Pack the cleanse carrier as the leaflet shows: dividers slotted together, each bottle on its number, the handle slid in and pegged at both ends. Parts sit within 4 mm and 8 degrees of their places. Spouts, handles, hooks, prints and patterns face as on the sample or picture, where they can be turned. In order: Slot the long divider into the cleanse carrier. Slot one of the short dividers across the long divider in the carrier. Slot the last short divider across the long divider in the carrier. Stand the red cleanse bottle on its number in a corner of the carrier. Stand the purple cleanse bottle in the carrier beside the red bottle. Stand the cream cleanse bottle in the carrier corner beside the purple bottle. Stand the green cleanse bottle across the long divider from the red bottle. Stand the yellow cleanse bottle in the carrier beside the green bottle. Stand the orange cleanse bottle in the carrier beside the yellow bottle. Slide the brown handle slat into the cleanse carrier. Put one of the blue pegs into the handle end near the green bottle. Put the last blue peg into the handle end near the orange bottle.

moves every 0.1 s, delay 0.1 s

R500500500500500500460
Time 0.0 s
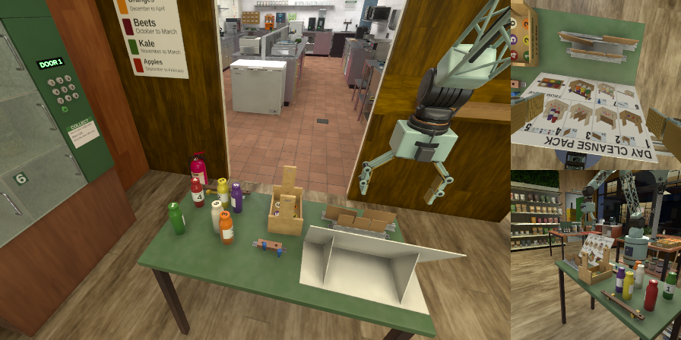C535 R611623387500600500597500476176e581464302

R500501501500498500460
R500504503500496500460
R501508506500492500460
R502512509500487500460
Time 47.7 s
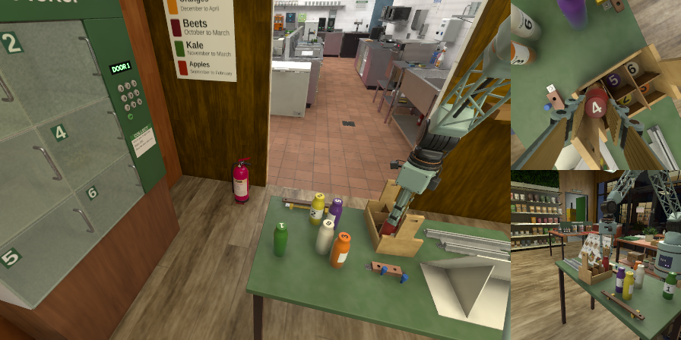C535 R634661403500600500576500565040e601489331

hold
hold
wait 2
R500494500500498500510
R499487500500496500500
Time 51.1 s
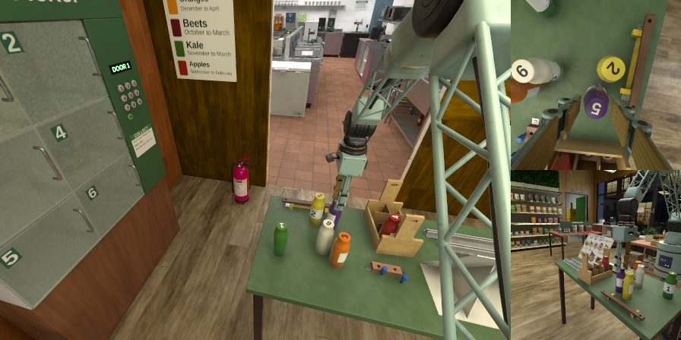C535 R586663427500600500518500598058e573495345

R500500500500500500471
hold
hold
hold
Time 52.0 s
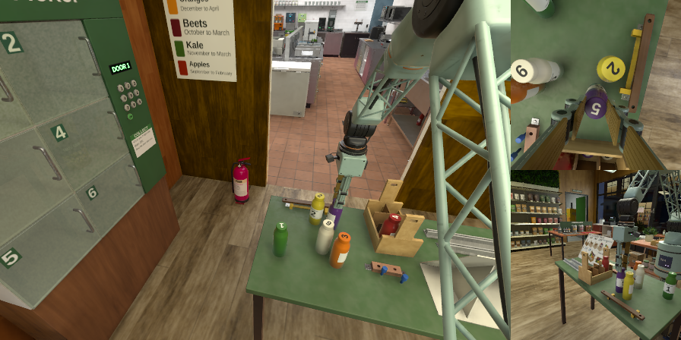C535 R586663427500600500518500598039e573495345

R500494500500506500500
R500489500500511500500
R500484500501516500500
R500482500500518500500
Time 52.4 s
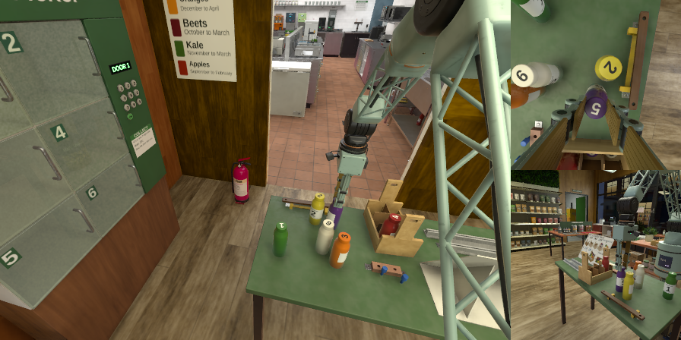C535 R586661427500600500527500596039e573494344

R500481500500518500500
R500482501500519500500
R500482500500519500500
R502483500500519500500
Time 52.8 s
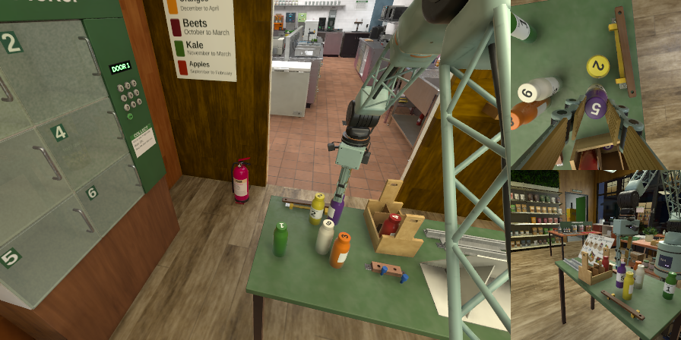C535 R586653427500600500553500585039e573490340

R505485499500519500500
R508486499500519500500
R511488498500519500500
R514490498499519500500
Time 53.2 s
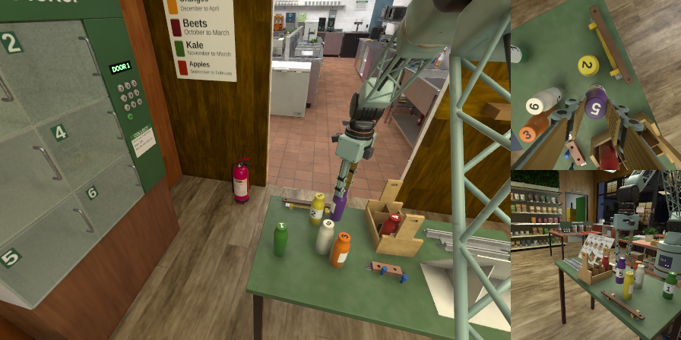C535 R588647427500600501575500566039e573487337

R514491497500519500500
R514491498500519500500
R514490497500519499500
R515490497500519499500
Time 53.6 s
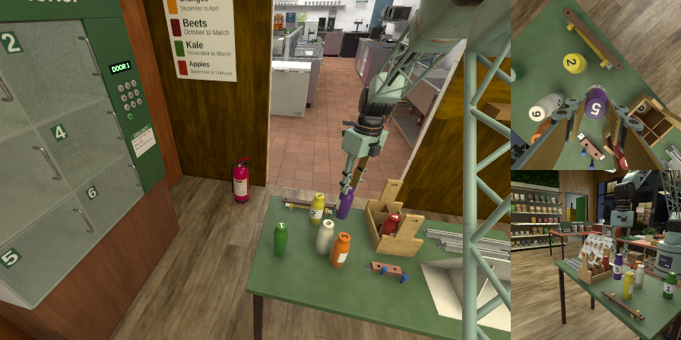C535 R593644426499600500589500545039e576486335

R514490497500519499500
R514489498500518500500
R514490498500518500500
R515490497500519500500
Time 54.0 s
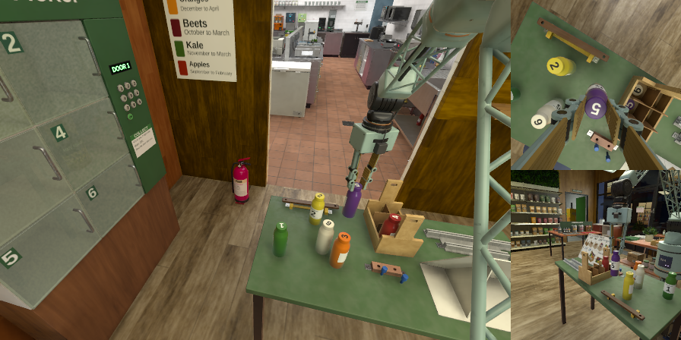C535 R599640425500600500599500517039e579484333

R514490497500519500500
R514490498500519499500
R515490498500519499500
R515490497500519500500
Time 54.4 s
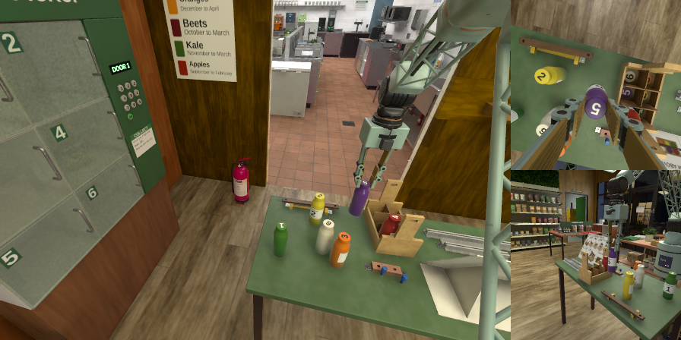C535 R606636424500600500599500488039e582483330

R514490497500519500500
R514491497500519500500
R514490498500519499500
R515490498500519499500
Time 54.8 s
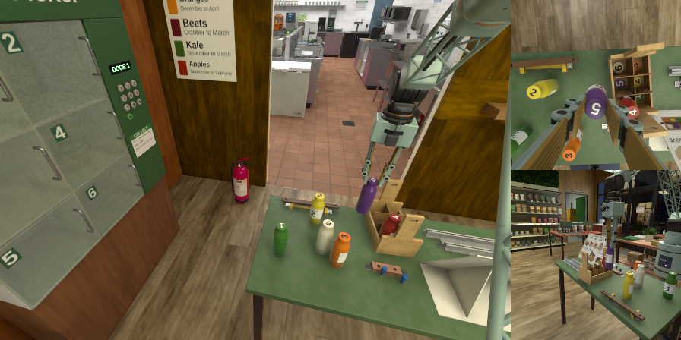C535 R613631423500600500590500457039e585482328

R514489498500519500500
R514490497500519500500
R514490497500519500500
R514490498500519500500
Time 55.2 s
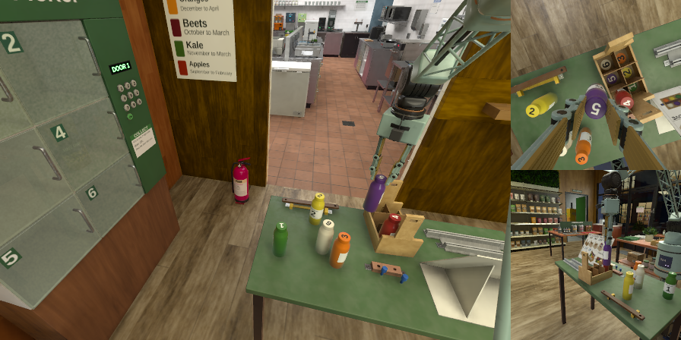C535 R619627422500600500574500433039e587481326

R515490498500519500500
R514491497500519499500
R514491497500519499500
R514490497500519500500
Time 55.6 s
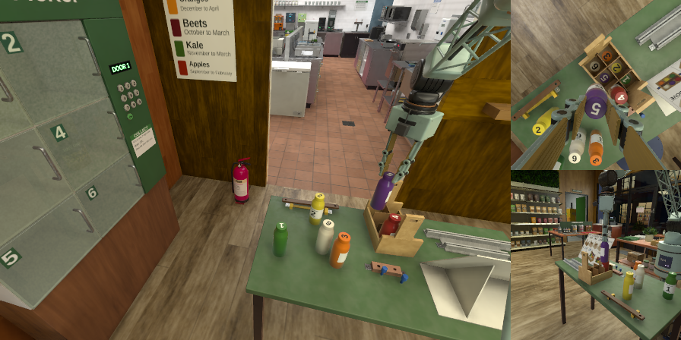C535 R625624421500600500551500414039e590480324

R515490497500519500500
R514490498500519500500
R514490498500518499500
R513492498500516499500
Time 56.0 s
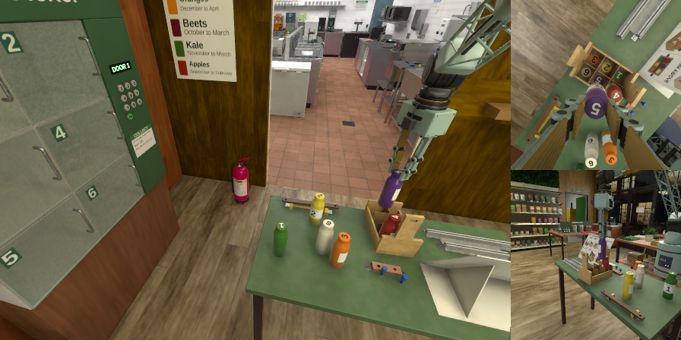C535 R631620419500600500524500403039e593480323

R510493498500513500500
R506495499500509500500
R504496499500505500500
R502498500500503499500
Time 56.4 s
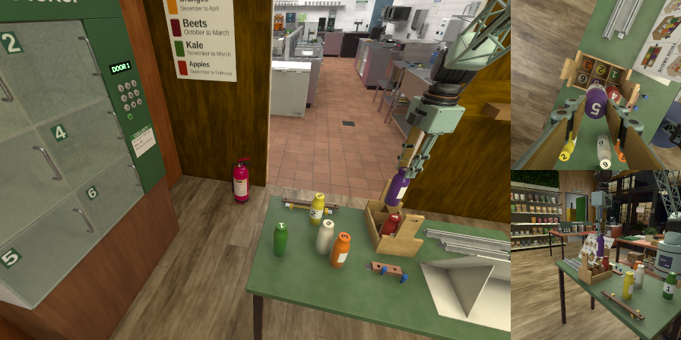C535 R636617419500600500504500400039e595479322

hold
hold
hold
R500506500
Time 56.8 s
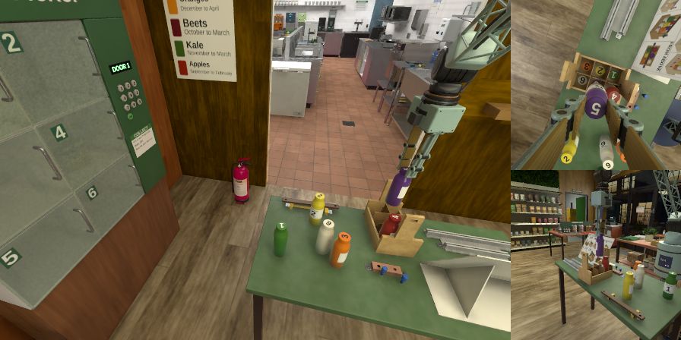C535 R637617419501600500501500400039e595479322

R500516500
R500531500
R499541500
R499547500
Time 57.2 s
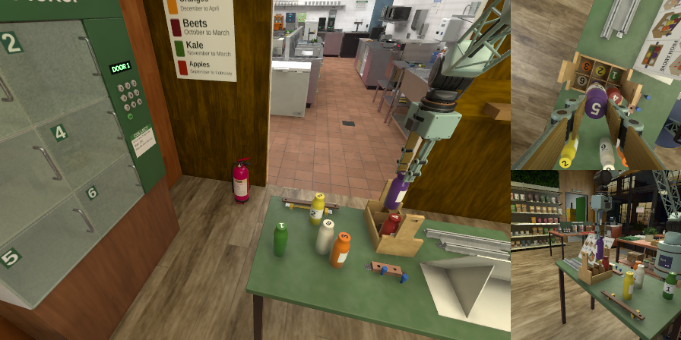C535 R637622419501600500502500400039e596482324

R500547499
R500547499
R500545500
R500538500
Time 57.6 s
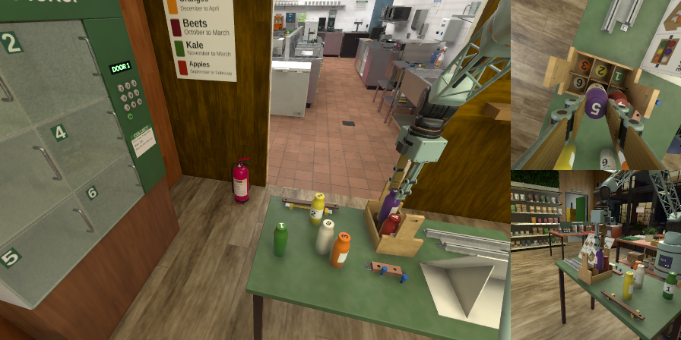C535 R636642419501600500502500400039e599489332

R500529500
R499519499
R500513500
R500506499
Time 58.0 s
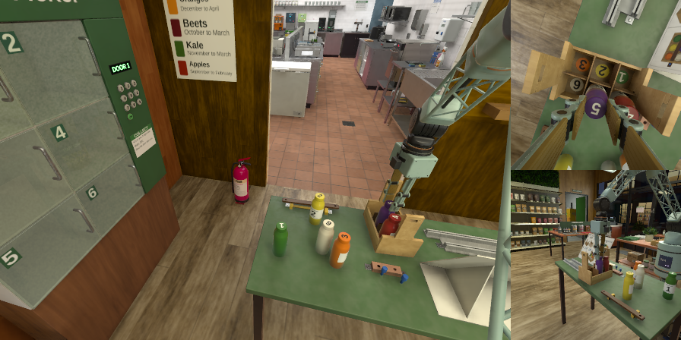C535 R636659419500600500502500400039e602496338

R500503500500500501510
hold
R500501500
hold
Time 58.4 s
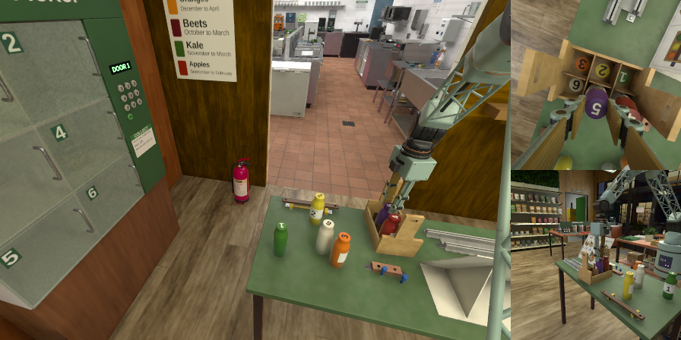C535 R636661419500600500502500400047e602497339

hold
hold
R500493500
R500485500
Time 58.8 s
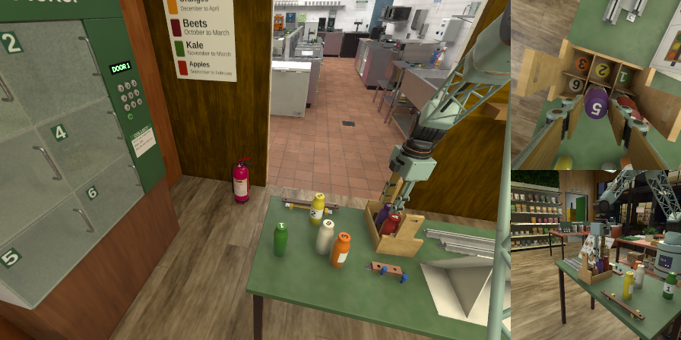C535 R636661419500600500502500400049e602497339

R500478499500498500500
R499477500500496500500
R496478499500492500500
R491481497499487500509
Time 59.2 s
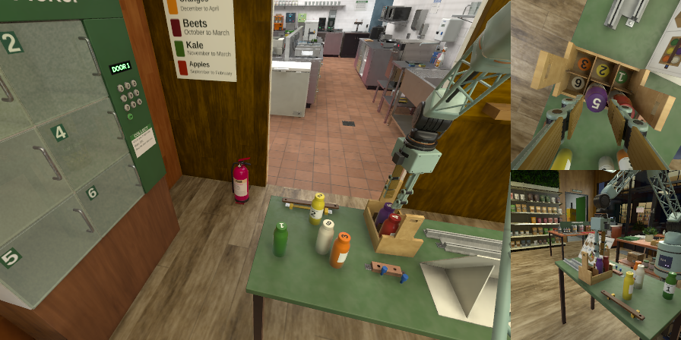C535 R636652419500600500506500400049e601493335

R483486494499484500500
R475492492500482500500
R469498491500482500500
R466500489499482500500
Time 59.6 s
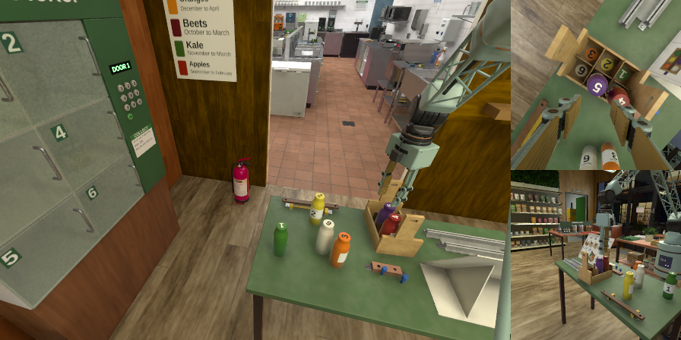C535 R629647416500600500527500404058e596488331

R465502489499481500500
R465502489499481501500
R465501489499482501500
R465502489499482501500
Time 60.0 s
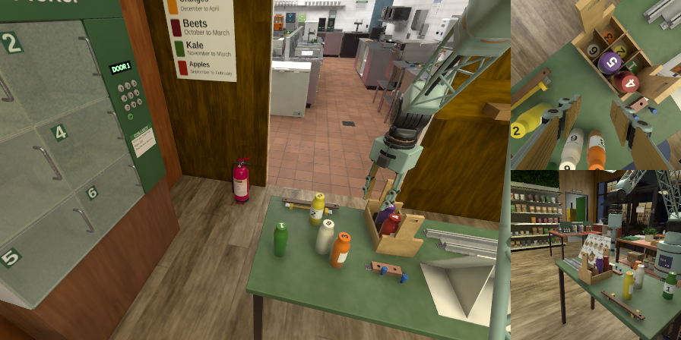C535 R613648411501600500556500417058e587483329

R465501488500482501500
R466501489500482501500
R465502489499481501500
R465503489499481501500
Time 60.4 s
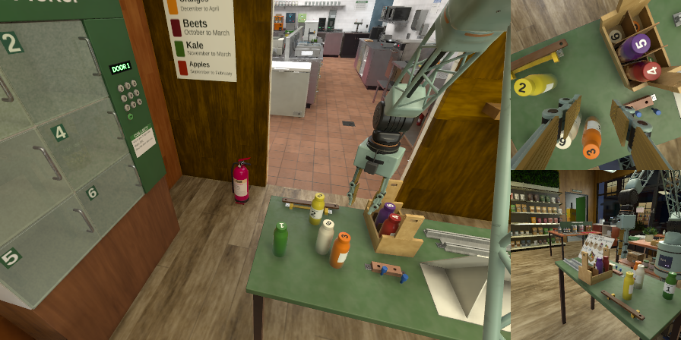C535 R599648407501600501574500433058e579479327

R465502488499482501500
R465501489499482501500
R465502489499482502500
R467502489499483502500
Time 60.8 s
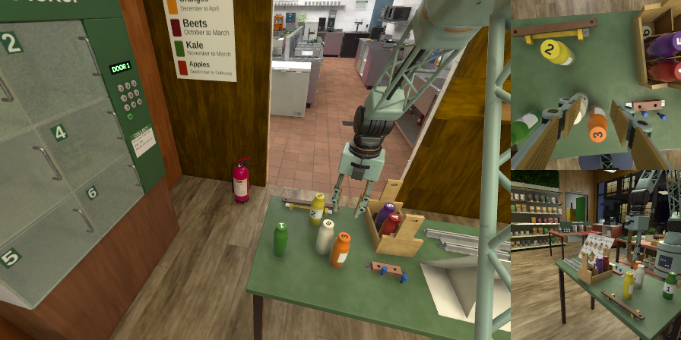C535 R582649401502600500592499460058e570476324

R471502490499485501500
R476501493500487501500
R484500495500491501500
R491500497499495501500
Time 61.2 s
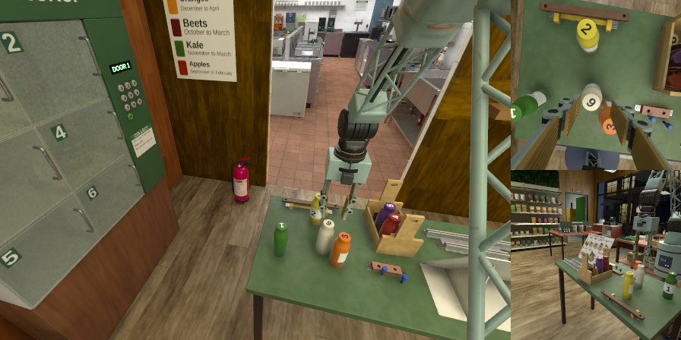C535 R570650397501600501598499481058e563474323

R495501499
hold
R501500500500500501500
hold
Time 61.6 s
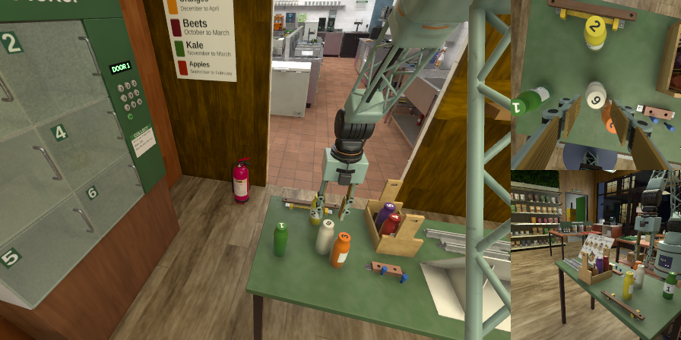C535 R569650397501600500599499483058e562474323

hold
R499507500
R499516500
R500524500
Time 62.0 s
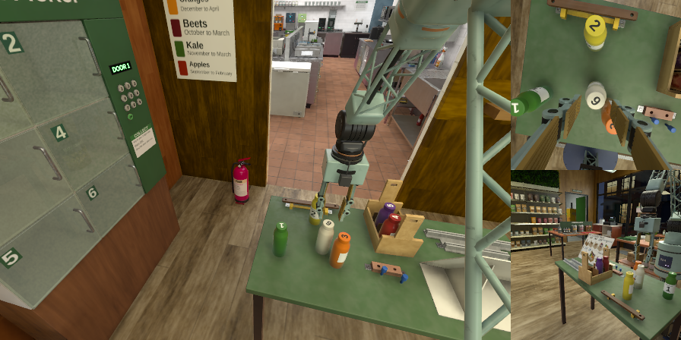C535 R569652397500600500599500484058e562475324

R500525500
R500521500
R500514500
R500507499
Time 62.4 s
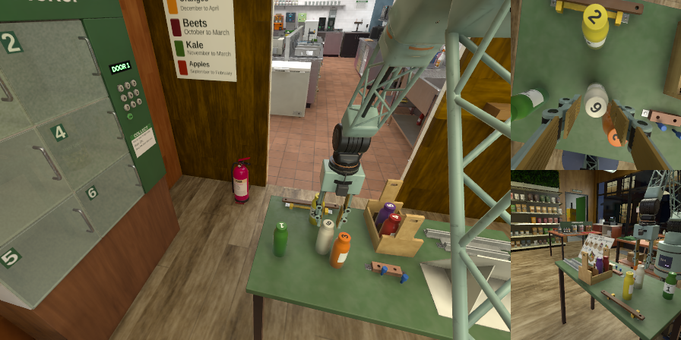C535 R569662397500600499599500484058e563480330

hold
hold
R500499500500500500471
hold
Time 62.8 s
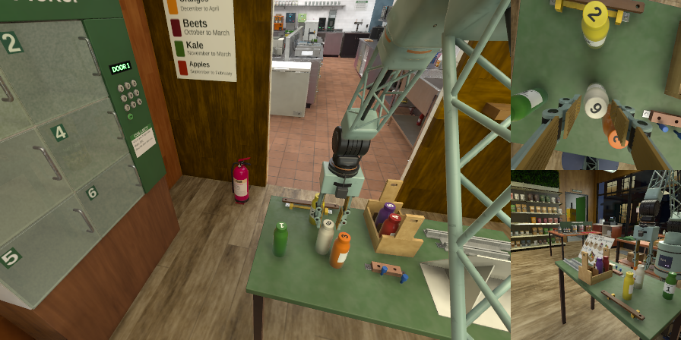C535 R569663397500600500599500484058e563481331

hold
hold
hold
hold
